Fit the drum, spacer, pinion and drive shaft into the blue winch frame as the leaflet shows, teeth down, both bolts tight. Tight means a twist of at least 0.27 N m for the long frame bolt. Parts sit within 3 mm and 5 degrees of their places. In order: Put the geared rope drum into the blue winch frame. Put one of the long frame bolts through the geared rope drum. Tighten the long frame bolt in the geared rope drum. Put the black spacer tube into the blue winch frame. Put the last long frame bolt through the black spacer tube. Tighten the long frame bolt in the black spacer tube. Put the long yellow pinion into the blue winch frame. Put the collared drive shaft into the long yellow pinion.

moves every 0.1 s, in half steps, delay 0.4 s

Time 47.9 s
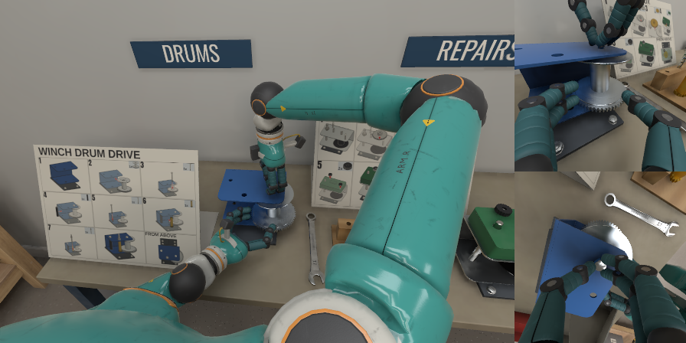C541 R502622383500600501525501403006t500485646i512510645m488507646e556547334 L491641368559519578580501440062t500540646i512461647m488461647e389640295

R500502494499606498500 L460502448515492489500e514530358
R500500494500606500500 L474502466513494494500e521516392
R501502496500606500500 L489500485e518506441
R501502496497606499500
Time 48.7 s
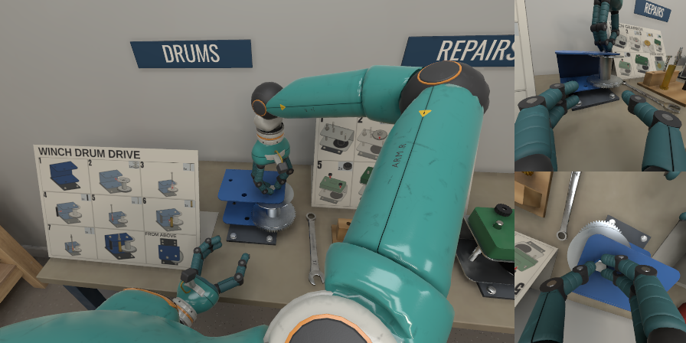C541 R502622384500600501403500475006t500485646i512509645m488508646e554543334 L476641348553500585585501447062t500540646i512461647m488461647e384651255

hold
hold
Rt500505498i500496499m500496499
Rt500501500i500499500m500499500
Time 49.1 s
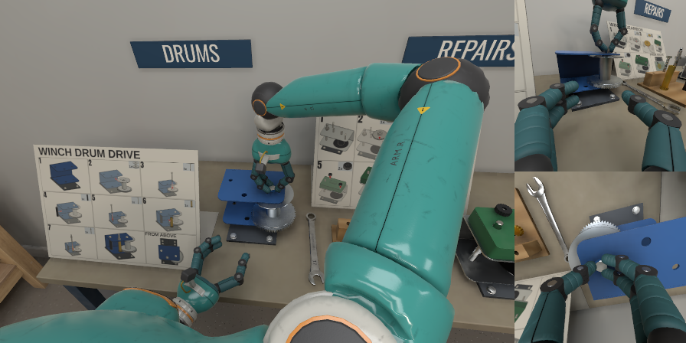C541 R502622383500600501405500532006t500486645i512510645m488508647e554542334 L476641348553500585585500447062t500540646i512461647m488461647e385651255

Rt500498500i500501500m500502500
Rt500497500i500503500m500503500
Rt500496500i500504500m500504500
Rt500495500i500507500m500509500
Rt500497499m500510499
R499500498500502500500m500509499
Ri500502501m500504500
R501498502500500500500m500500501
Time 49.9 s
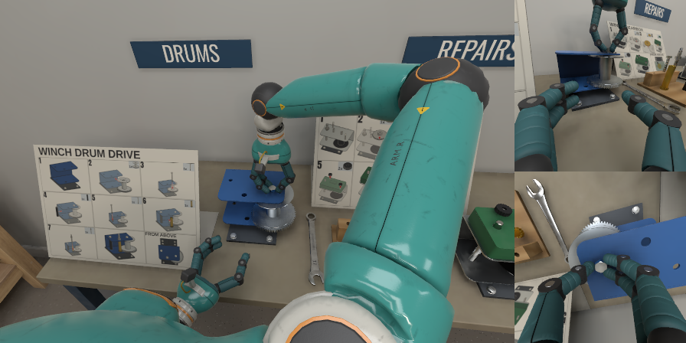C541 R502622383500600500405500532013t500483646i512513646m488512647e554542334 L476641348553500585585500447062t500540646i512461647m488461647e385651255

R501498502500476500500t500500501m500498501
R501500502500434500500m500498500
R501502502498404501500e501506502
R500500500498394501500
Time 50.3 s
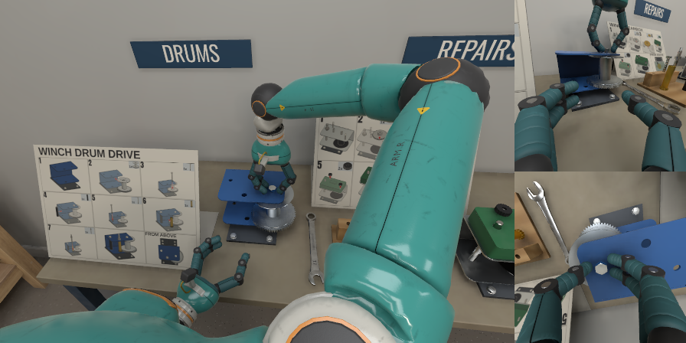C541 R502622383500600500406500533023t500480645i512518646m488521646e554542334 L476641348553500585585500447062t500540646i512461647m488461647e385651255

R498500501501392502500
R498500501501392502500
R498500501500392500500
R498500501500394500500e499504503
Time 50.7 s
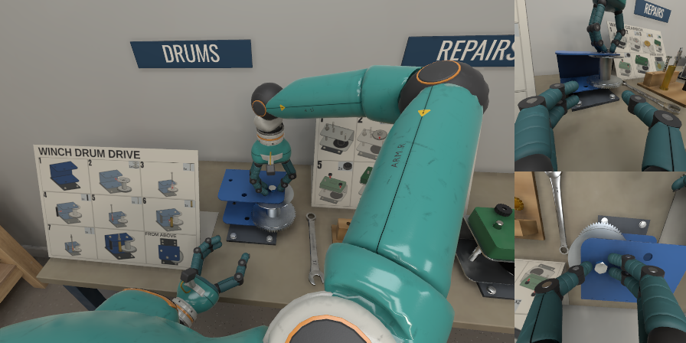C541 R502622383501600500400501491022t500480646i512519647m488520647e554543334 L476641348553500585585500447062t500540646i512461647m488461647e385651255

R498502501498392501500
R500500500498392501500
R500500500498392501500
R499500498501394502500
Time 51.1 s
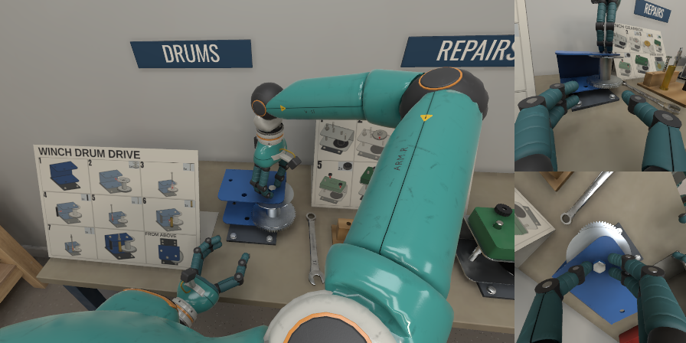C541 R502622383500600501438501422022t500480646i512519647m488520647e555545334 L476641348553500585585500447062t500540646i512461647m488461647e384651255

R499502498501394502500e502504499
R499500498500392500500
R497500499500392500500
R499502498498394501500
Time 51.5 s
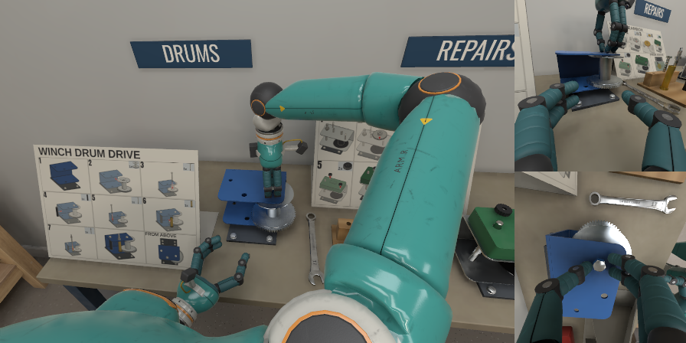C541 R502622383501600500514500401022t500480646i512519647m488520647e555547334 L476641348553500585585500447062t500540646i512461647m488461647e384651255

R502500499498394501500
R502500499499392503500e504504499
R501500497501392502500
R501500497500392500500
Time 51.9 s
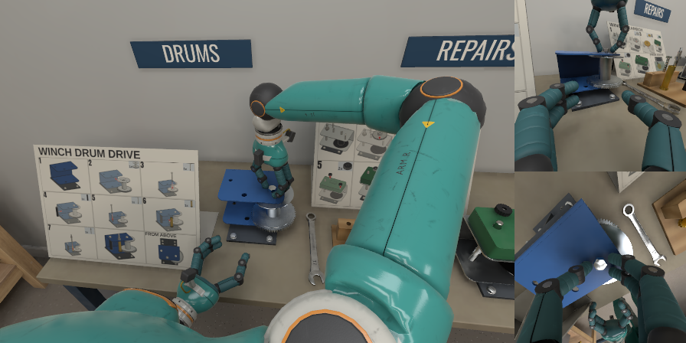C541 R502622383501600500581500441022t500480646i512519647m488520647e556549334 L476641348553500585585500447062t500540646i512461647m488461647e385651255

R502500499500394500500
R500502500499392503500
R502502499498392501500e502502499
R502500499500392500500
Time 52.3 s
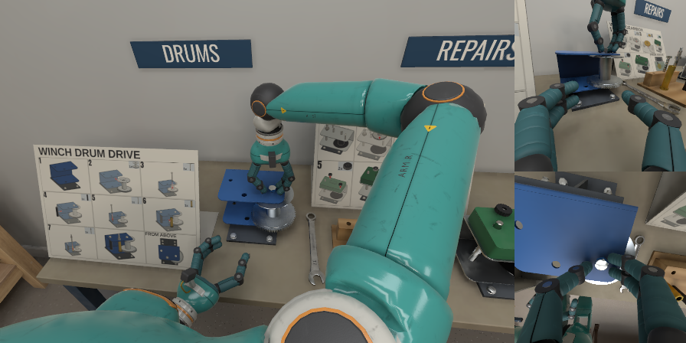C541 R502622382500600500598500518022t500480646i512519647m488520647e557550334 L476641348553500585585500447062t500540646i512461647m488461647e384651255

R500500500500392500500
R502500499498394501500
R500500500498418501500
R500502500500460500500
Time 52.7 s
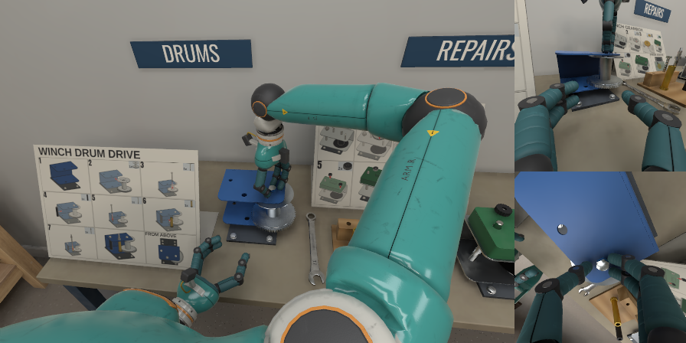C541 R502622382500600500556500583022t500480646i512519647m488520647e558552334 L476641348553500585585500447062t500540646i512461647m488461647e384651255

R500502500500490500500
hold
hold
R501502502500494500500t500506500i500495500m500495500
